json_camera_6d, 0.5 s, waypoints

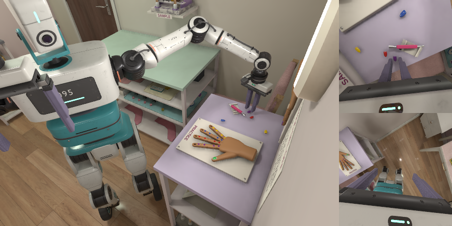R -293 48 447, 9 72 69, -94 28 -18, 128. L 405 -27 1008, 8 73 68, -61 -51 61, 23. Base. Camera 739, -9 -72 -69
{"right": {"position": [-0.293, 0.048, 0.447], "rotation": [0.324, 0.632, -0.704, -0.942, 0.284, -0.179], "gripper": 0.128}, "left": {"position": [0.405, -0.027, 1.008], "rotation": [-0.792, 0.461, -0.401, -0.606, -0.510, 0.610], "gripper": 0.023}, "base": [0.000, 0.000, 0.000]}

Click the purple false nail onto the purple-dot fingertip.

{"right": {"position": [-0.293, 0.048, 0.447], "rotation": [0.324, 0.633, -0.703, -0.942, 0.283, -0.179], "gripper": 0.128}, "left": {"position": [0.406, -0.015, 1.017], "rotation": [-0.790, 0.472, -0.391, -0.606, -0.511, 0.609], "gripper": 0.023}, "base": [0.000, 0.000, 0.000]}
